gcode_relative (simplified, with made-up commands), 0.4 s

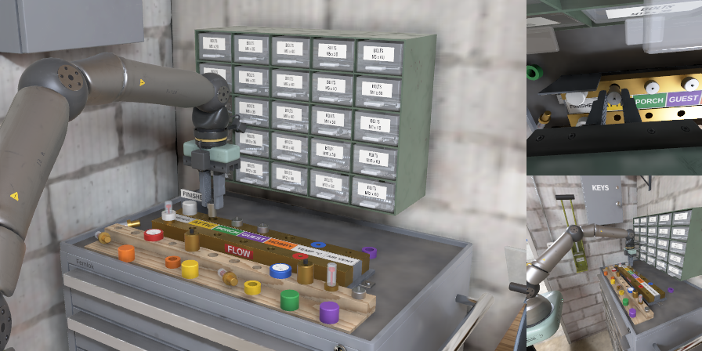R 678 120 68, 0 0 -100, -2 -100 0, 21. Camera -329 -656 493, 81 52 -28, 54 -84 0

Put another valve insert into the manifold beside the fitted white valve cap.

G91 G1 X0.5 Y0.3 Z-2.6 A0.0 B0.0 C0.0 S13.0
